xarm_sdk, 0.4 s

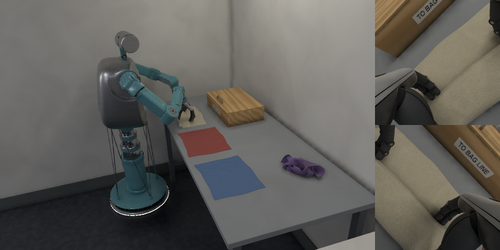R 409 -90 35, -37 -1 -93, 93 2 -37, 68, tips 15 5 125, 21 88 125, 4 88 125. L 416 99 34, -37 -1 -93, -93 -1 37, 68, tips 15 -5 124, 21 -88 125, 4 -89 125. Base. Camera -16 -2028 963, 20 87 -44, 96 -26 -8
right.set_servo_cartesian([409.2, -90.5, 34.6, -158.0, 0.0, 91.0])
right.set_gripper_position(605)
right.move_thumb(15.0, 5.1, 124.6)
right.move_index(21.2, 88.5, 125.2)
right.move_middle(4.0, 88.4, 125.1)
left.set_servo_cartesian([415.7, 99.5, 34.3, 158.0, 0.0, -89.2])
left.set_gripper_position(605)
left.move_thumb(14.8, -5.0, 124.3)
left.move_index(20.8, -88.3, 125.2)
left.move_middle(4.1, -88.5, 124.8)
base.move(0.0, 0.0, 0.0)

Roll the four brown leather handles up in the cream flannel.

right.set_servo_cartesian([400.2, -90.8, 34.8, -157.9, 0.0, 91.0])
right.set_gripper_position(603)
right.move_thumb(14.9, 5.4, 124.6)
right.move_index(21.1, 88.4, 125.2)
right.move_middle(4.0, 88.6, 125.1)
left.set_servo_cartesian([406.9, 99.1, 35.2, 157.9, 0.0, -89.3])
left.set_gripper_position(610)
left.move_thumb(15.5, -4.5, 124.3)
left.move_index(20.8, -88.4, 125.2)
left.move_middle(4.1, -88.5, 125.8)
base.move(0.1, -0.2, 0.0)
